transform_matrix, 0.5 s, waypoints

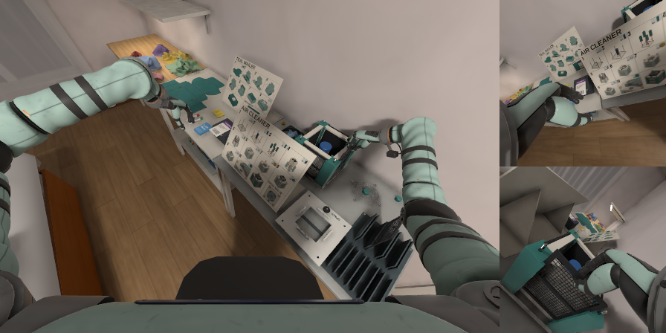R 562 -413 196, 12 11 -99, 71 69 16, 0, tips 13 35 103, 18 44 106, 3 43 105. L 536 221 330, -17 -1 -99, -93 35 15, 38, tips 13 -35 104, 17 -86 105, 3 -85 105. Base. Head 0 52. Camera 77 -1 708, 61 0 -79, 0 -100 0
right matrix: -0.695 0.709 0.117 0.562 0.719 0.687 0.109 -0.413 -0.003 0.160 -0.987 0.196; gripper: 0.000; thumb: 0.013 0.035 0.103; index: 0.018 0.044 0.106; middle: 0.003 0.043 0.105
left matrix: -0.341 -0.925 -0.165 0.536 -0.938 0.347 -0.005 0.221 0.062 0.153 -0.986 0.330; gripper: 0.038; thumb: 0.013 -0.035 0.104; index: 0.017 -0.086 0.105; middle: 0.003 -0.085 0.105
base: 0.000 0.000 0.000
head: -0.001 0.899

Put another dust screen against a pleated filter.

right matrix: -0.701 0.705 0.110 0.561 0.714 0.693 0.106 -0.414 -0.001 0.152 -0.988 0.179; thumb: 0.012 0.053 0.095; index: 0.017 0.034 0.102; middle: 0.003 0.036 0.101
left matrix: -0.342 -0.926 -0.161 0.536 -0.938 0.347 -0.007 0.221 0.063 0.149 -0.987 0.330; middle: 0.004 -0.086 0.105
head: -0.001 0.897
